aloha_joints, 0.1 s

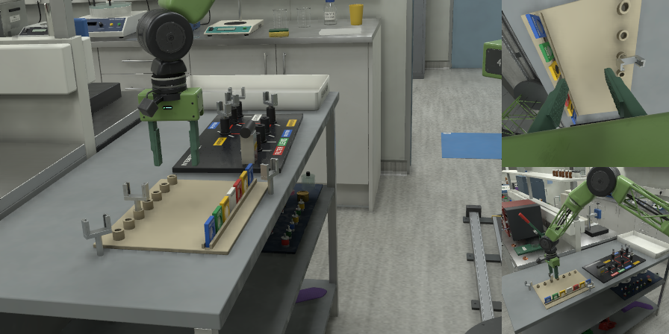R joints 12 57 85 0 38 -60, 961 -184 131, -1 0 -100, 74 -67 0, 62. Torso joints 849. Base. Camera 1514 992 546, -49 -81 -32, -84 54 -6
[0.201, 0.991, 1.492, 0.000, 0.664, -1.040, 0.60, 0.849, 0.000, 0.000, 0.000]

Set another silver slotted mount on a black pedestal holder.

[0.186, 1.033, 1.375, 0.001, 0.733, -1.184, 0.60, 0.849, 0.000, 0.000, 0.000]
